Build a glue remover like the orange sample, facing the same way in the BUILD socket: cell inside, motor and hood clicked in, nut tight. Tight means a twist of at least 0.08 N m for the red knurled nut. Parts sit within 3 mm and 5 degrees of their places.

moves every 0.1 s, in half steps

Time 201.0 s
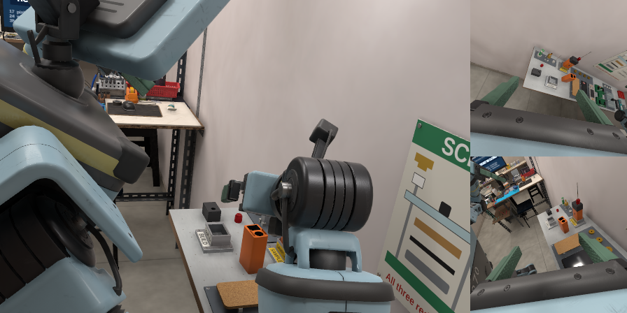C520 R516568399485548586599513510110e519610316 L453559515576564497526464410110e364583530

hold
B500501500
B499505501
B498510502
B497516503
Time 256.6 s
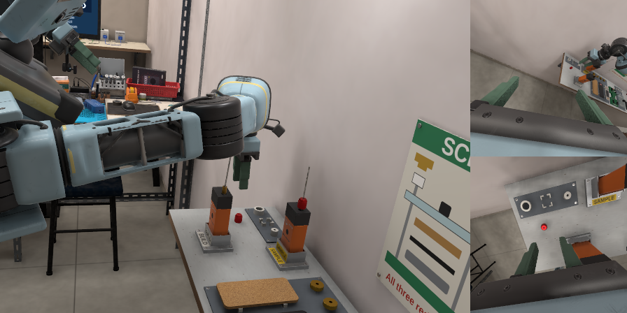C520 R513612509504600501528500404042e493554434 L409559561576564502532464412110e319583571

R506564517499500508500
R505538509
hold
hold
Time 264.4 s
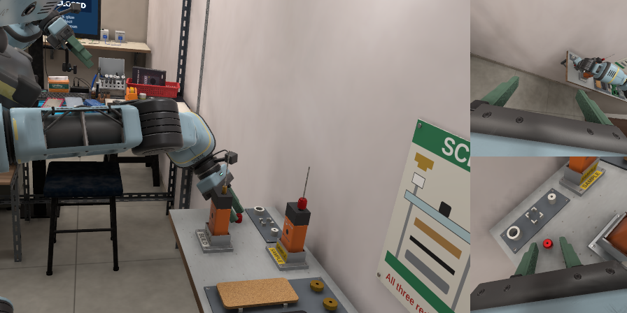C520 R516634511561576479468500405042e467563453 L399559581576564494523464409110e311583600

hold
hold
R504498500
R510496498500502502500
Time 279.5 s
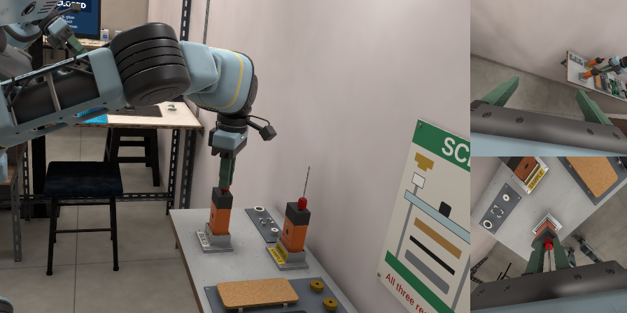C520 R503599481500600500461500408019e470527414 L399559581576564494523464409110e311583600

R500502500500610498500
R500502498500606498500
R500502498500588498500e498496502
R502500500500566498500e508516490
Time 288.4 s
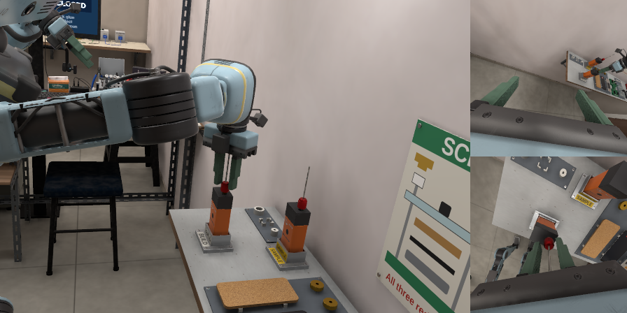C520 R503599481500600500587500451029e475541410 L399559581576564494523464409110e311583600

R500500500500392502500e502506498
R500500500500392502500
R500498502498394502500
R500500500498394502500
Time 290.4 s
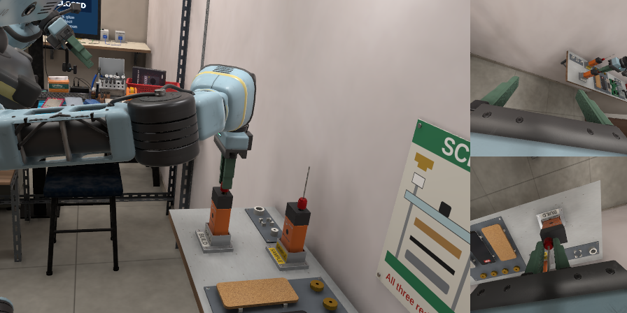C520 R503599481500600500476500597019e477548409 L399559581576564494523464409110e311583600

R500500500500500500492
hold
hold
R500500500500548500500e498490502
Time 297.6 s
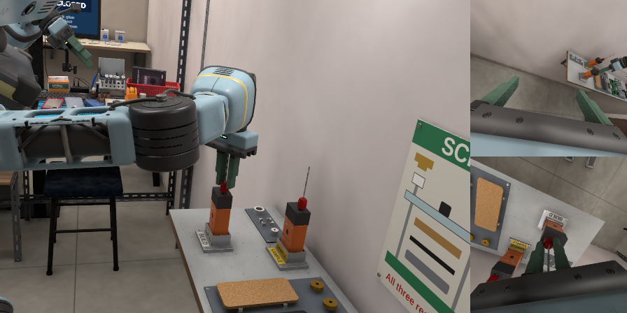C520 R503599481500600500420500561019e477550409 L399559581576564494523464409110e311583600

R500500500500594498500
R500500500500608498500
R502500500500608498500e498488504
R502500500502608498500
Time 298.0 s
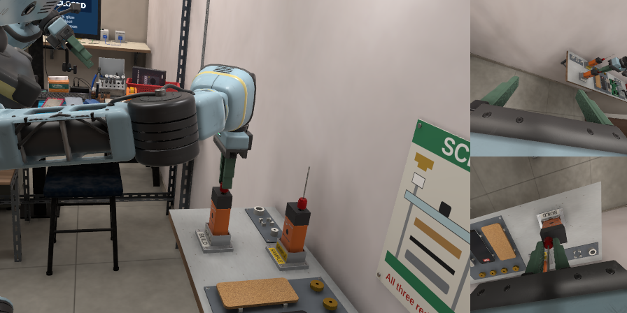C520 R503599481500600500484500599018e477547409 L399559581576564494523464409110e311583600

R500500500502610498500
R498500500502610498500e498490500
R500500500502608498500
R500500502502608498500
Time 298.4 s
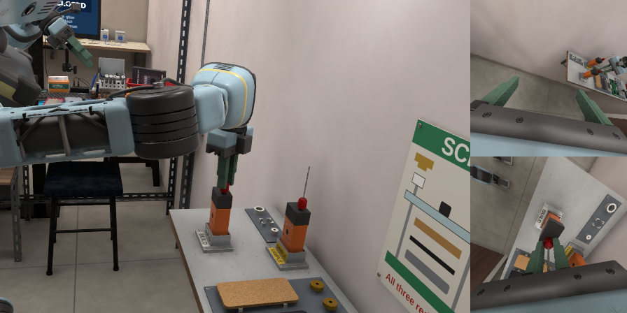C520 R503599481500600500563500578018e476545409 L399559581576564494523464409110e311583600

R500500502502610498500e498490502
R500500500502610498500
R500500500502608498500e496486498
R502500500500608498500
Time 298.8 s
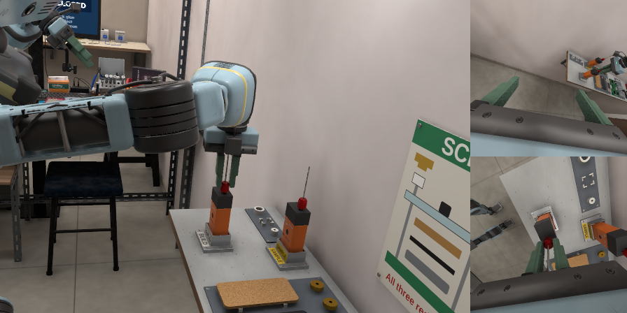C520 R503599481499600500600501506018e476543409 L399559581576564494523464409110e311583600

R502500500500608498500
R500500500500610496500
R500500500500610496500e494482498
R502500500500610496500
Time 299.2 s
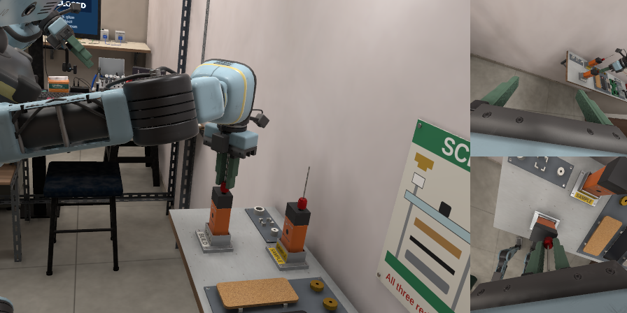C520 R503599481499600500571501430018e475541410 L399559581576564494523464409110e311583600

R502500498500608498500
R502500498500608498500e494484502
R502500498500610498500
R500500500500610498500
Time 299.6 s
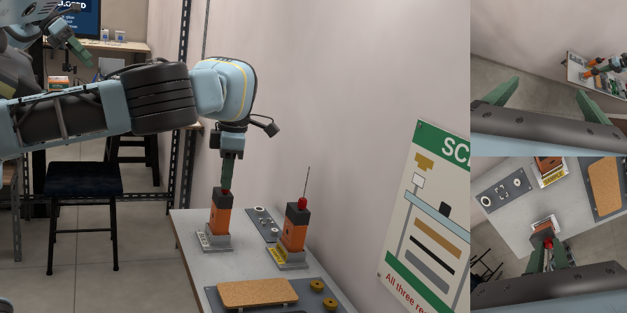C520 R503599481499600500496500400018e474538410 L399559581576564494523464409110e311583600

R500500500500606498500
R500500500500590498500
R500500500500568498500e494484504
R500500500500538498500
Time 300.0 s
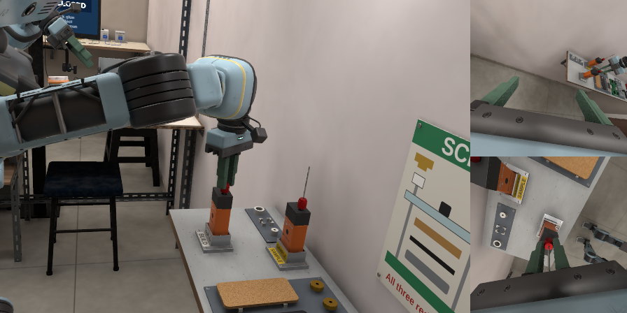C520 R503599481500600500435500424018e473535411 L399559581576564494523464409110e311583600

hold
R500500500500502500504
hold
hold
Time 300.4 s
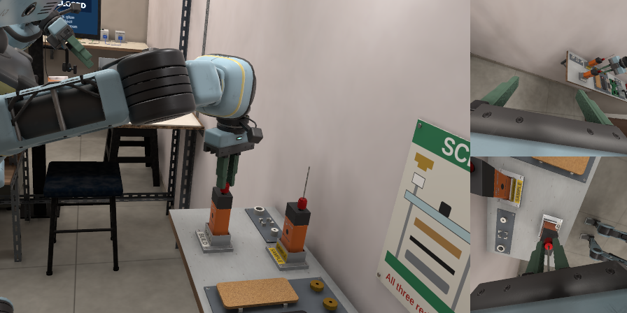C520 R503599481500600500431500428017e473534411 L399559581576564494523464409110e311583600

hold
hold
R500500500500524500500
R500500500500546500500
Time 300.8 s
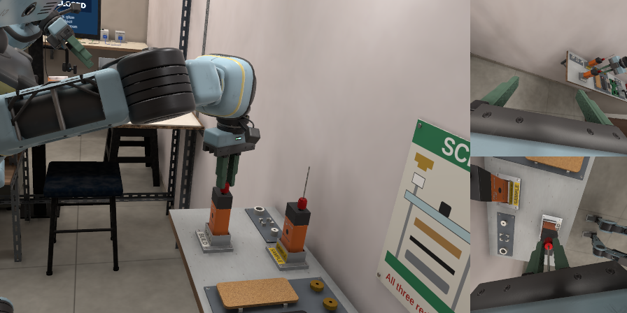C520 R503599481500600500423500437018e473534411 L399559581576564494523464409110e311583600

R500500500500534500500
hold
R500500500500504500500
hold
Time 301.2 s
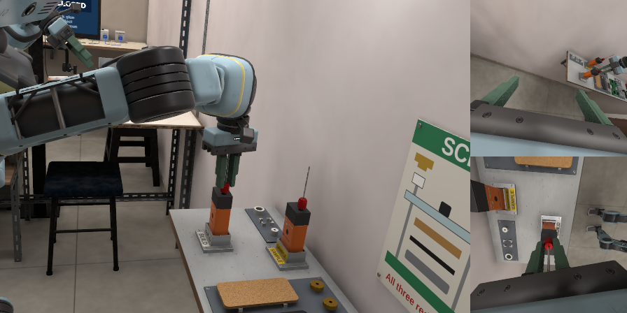C520 R503599481500600500416500445018e473534412 L399559581576564494523464409110e311583600

hold
R500500500500500500527
hold
hold
hold
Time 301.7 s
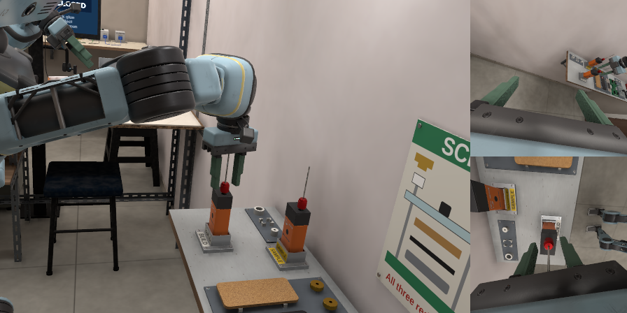C520 R503599481500600500417500445044e473533412 L399559581576564494523464409110e311583600

R500496500
R502476500
R502452500
R500432500
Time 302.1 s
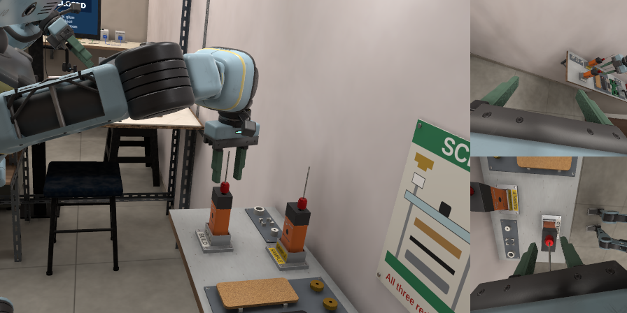C520 R503593481500600500416500445045e472532411 L399559581576564494523464409110e311583600

R500420500
R500414500500502500500
R498416494
R491436468
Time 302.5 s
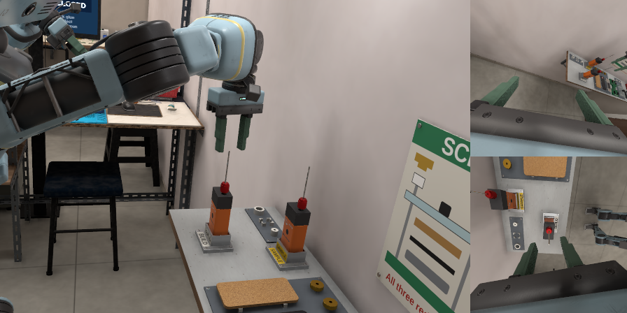C520 R503575481500600500416500445045e469525412 L399559581576564494523464409110e311583600

R484460440e494490440
R480480421e496502422
R478490417
R476494419e490516416
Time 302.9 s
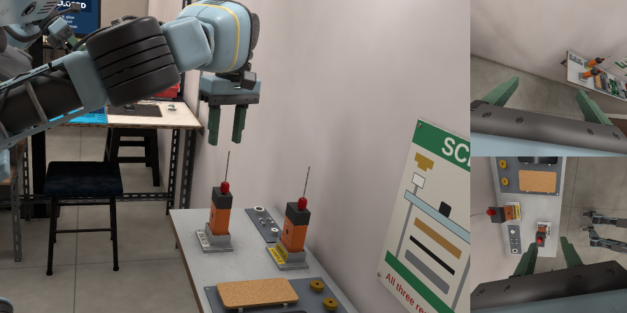C520 R499569465500600500416500445045e467524396 L399559581576564494523464409110e311583600

R476492423e492524422
R482496435
R487498454
R493498476
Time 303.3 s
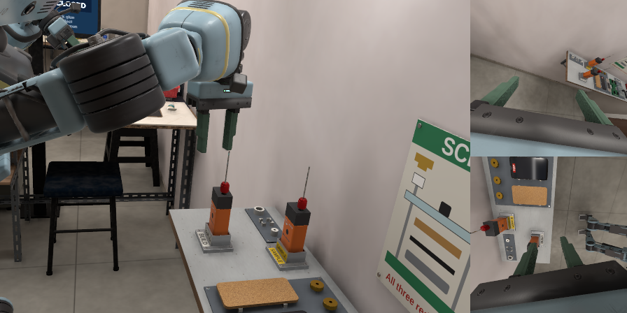C520 R495568451500600500416500445045e464528381 L399559581576564494523464409110e311583600

hold
hold
hold
hold
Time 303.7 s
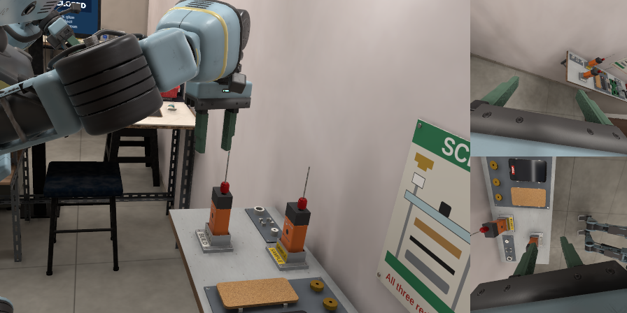C520 R494568450500600500416500445045e464528381 L399559581576564494523464409110e311583600

hold
hold
hold
hold
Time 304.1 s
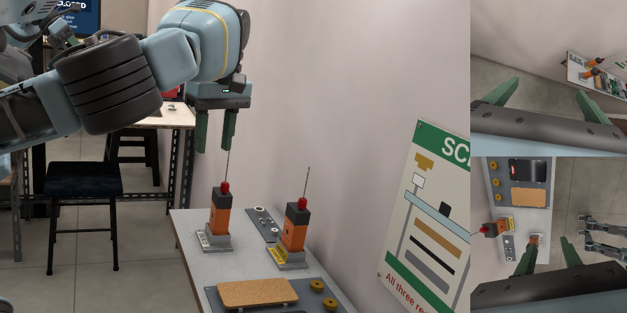C520 R494568450500600500416500445045e464528381 L399559581576564494523464409110e311583600

hold
hold
hold
hold
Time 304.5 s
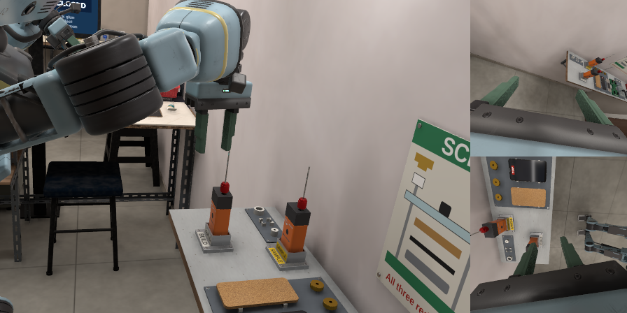C520 R494568450500600500416500445045e464528381 L399559581576564494523464409110e311583600

done
